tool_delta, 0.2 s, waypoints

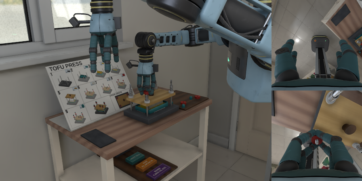R 36 345 1048, 0 100 0, 42 0 91, 0, tips 19 -8 132, 19 3 130, -19 11 133, -19 -1 129. L -89 142 704, 0 100 0, 10 0 99, 112, tips 19 66 131, 19 -66 131, -19 -66 131, -19 66 131. Base. Camera 489, -1 31 95, 100 3 0

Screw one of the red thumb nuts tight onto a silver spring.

R500501500500500572500t500507497i500499499m500490497r500499500 L500500500500500500500 B500500500
